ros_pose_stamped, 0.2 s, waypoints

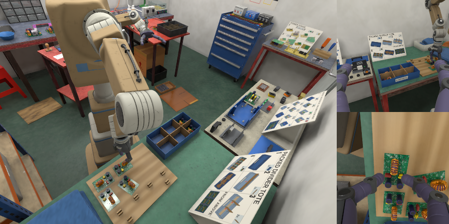R 3 -411 89, 0 1 -100, 34 -94 -1, 26, tips 0 -21 146, 0 21 147. L 348 106 386, 0 -100 -7, -100 0 -1, 126, tips 0 75 146, 0 -74 147. Base. Camera -58 -823 812, 38 59 -71, 89 -43 12
right_pose: {position: {x: 0.0026, y: -0.4105, z: 0.0887}, orientation: {x: -0.985, y: -0.171, z: 0.000, w: 0.004}}
right_gripper: {position: 0.0258}
right_thumb: {thumb_x: 0.0000, thumb_y: -0.0214, thumb_z: 0.1461}
right_index: {index_x: 0.0000, index_y: 0.0210, index_z: 0.1469}
left_pose: {position: {x: 0.3480, y: 0.1056, z: 0.3862}, orientation: {x: 0.514, y: -0.520, z: 0.484, w: 0.481}}
left_gripper: {position: 0.1261}
left_thumb: {thumb_x: 0.0000, thumb_y: 0.0746, thumb_z: 0.1460}
left_index: {index_x: 0.0000, index_y: -0.0741, index_z: 0.1465}
base: {forward: 0.0000, left: 0.0000, turn_left: 0.000}

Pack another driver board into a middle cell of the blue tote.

right_pose: {position: {x: 0.0029, y: -0.4120, z: 0.0777}, orientation: {x: -0.988, y: -0.154, z: 0.000, w: 0.000}}
right_thumb: {thumb_x: 0.0000, thumb_y: -0.0212, thumb_z: 0.1461}
right_index: {index_x: 0.0000, index_y: 0.0206, index_z: 0.1468}
left_pose: {position: {x: 0.3479, y: 0.1056, z: 0.3861}, orientation: {x: 0.514, y: -0.520, z: 0.484, w: 0.481}}
base: {forward: 0.0000, left: -0.0001, turn_left: 0.000}
